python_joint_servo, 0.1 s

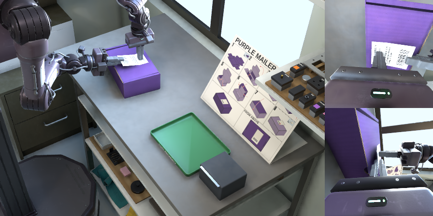R joints -6 -5 -56 76 65 1 -81, 468 6 103, 97 -15 -21, 20 -3 98, 4. L joints 85 -8 -126 49 -60 18 54, 555 -9 97, 0 1 -100, -99 16 0, 0. Torso joints 805. Base. Camera -205 -1352 1282, 39 60 -69, 84 -54 1
right.servo_j([-0.108, -0.085, -0.977, 1.327, 1.132, 0.016, -1.415])
right.gripper.move(0.004)
left.servo_j([1.491, -0.137, -2.194, 0.855, -1.039, 0.316, 0.942])
left.gripper.move(0.000)
torso.move(0.805)
base.move(0.000, 0.000, 0.000)

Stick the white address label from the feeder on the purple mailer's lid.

right.servo_j([-0.110, -0.085, -0.978, 1.332, 1.134, 0.015, -1.416])
right.gripper.move(0.015)
left.servo_j([1.479, -0.144, -2.202, 0.838, -1.033, 0.317, 0.937])
